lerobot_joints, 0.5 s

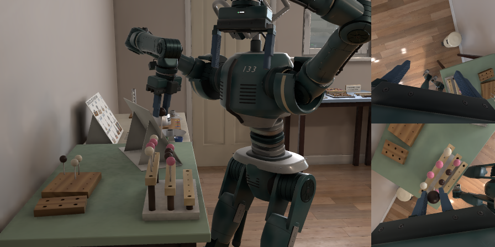R joints 120 21 -100 106 -68 96 -20, 385 -76 330, 4 -22 -98, -98 -18 0, 28. L joints 152 50 -124 84 -65 103 -129, 451 352 508, 20 8 -98, 42 -91 1, 110. Torso joints 437. Base. Camera 1102 1010 567, -59 -78 -21, -80 60 -2
{"right_j1.pos": 119.5, "right_j2.pos": 21.2, "right_j3.pos": -100.2, "right_j4.pos": 105.7, "right_j5.pos": -67.7, "right_j6.pos": 96.1, "right_j7.pos": -20.0, "right_grip.pos": 26, "left_j1.pos": 151.7, "left_j2.pos": 49.7, "left_j3.pos": -123.7, "left_j4.pos": 83.9, "left_j5.pos": -65.0, "left_j6.pos": 102.9, "left_j7.pos": -128.7, "left_grip.pos": 100, "t1.pos": 436.6, "forward.pos": 0.0, "left.pos": 0.0, "turn_left.pos": 0.0}

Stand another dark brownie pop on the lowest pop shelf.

{"right_j1.pos": 113.6, "right_j2.pos": 9.4, "right_j3.pos": -102.2, "right_j4.pos": 109.8, "right_j5.pos": -70.9, "right_j6.pos": 87.2, "right_j7.pos": -4.3, "right_grip.pos": 24, "left_j1.pos": 151.7, "left_j2.pos": 49.7, "left_j3.pos": -123.7, "left_j4.pos": 83.9, "left_j5.pos": -65.0, "left_j6.pos": 102.9, "left_j7.pos": -128.7, "left_grip.pos": 100, "t1.pos": 436.6, "forward.pos": -0.2, "left.pos": 0.0, "turn_left.pos": 0.0}
